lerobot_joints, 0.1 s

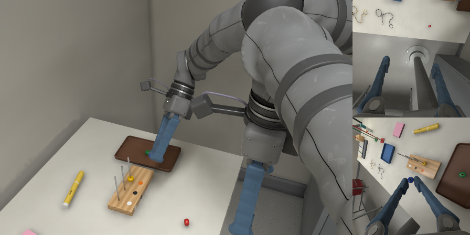R joints 108 -15 139 96 79 91 61, 601 -234 116, 33 58 -74, 26 -82 -52, 16. L joints 113 25 -96 112 -102 104 -149, 414 38 305, 0 0 -100, -37 -93 0, 124. Camera 520 381 724, 4 -79 -62, -100 -5 0
{"right_j1.pos": 107.8, "right_j2.pos": -15.3, "right_j3.pos": 138.6, "right_j4.pos": 95.9, "right_j5.pos": 78.6, "right_j6.pos": 91.5, "right_j7.pos": 60.9, "right_grip.pos": 13, "left_j1.pos": 112.7, "left_j2.pos": 25.0, "left_j3.pos": -95.7, "left_j4.pos": 112.3, "left_j5.pos": -102.0, "left_j6.pos": 104.0, "left_j7.pos": -148.7, "left_grip.pos": 100}

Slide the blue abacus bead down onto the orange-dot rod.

{"right_j1.pos": 107.9, "right_j2.pos": -16.1, "right_j3.pos": 138.1, "right_j4.pos": 94.1, "right_j5.pos": 87.0, "right_j6.pos": 86.8, "right_j7.pos": 38.4, "right_grip.pos": 8, "left_j1.pos": 112.7, "left_j2.pos": 24.9, "left_j3.pos": -95.7, "left_j4.pos": 112.3, "left_j5.pos": -102.0, "left_j6.pos": 104.0, "left_j7.pos": -148.7, "left_grip.pos": 100}
